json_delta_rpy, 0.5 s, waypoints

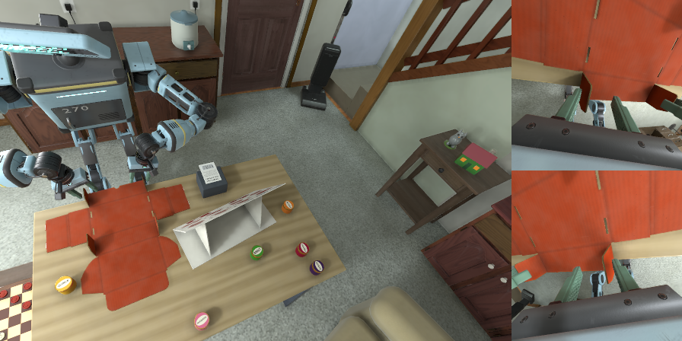R 431 -92 78, 1 29 -96, -1 -96 -29, 55. L 433 111 79, 0 -29 -96, 0 -96 29, 55. Base. Camera 1197 115 1075, -49 40 -78, 44 88 17

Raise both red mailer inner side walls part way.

{"right": {"position": {"x": 73.5, "y": -91.1, "z": -21.8}, "rotation": {"roll": -10.1, "pitch": 0.3, "yaw": 0.0}}, "left": {"position": {"x": 77.3, "y": 88.1, "z": -22.3}, "rotation": {"roll": 10.4, "pitch": 0.1, "yaw": -0.4}}, "base": {"forward": 0.0, "left": -0.1, "turn_left": 0.0}}
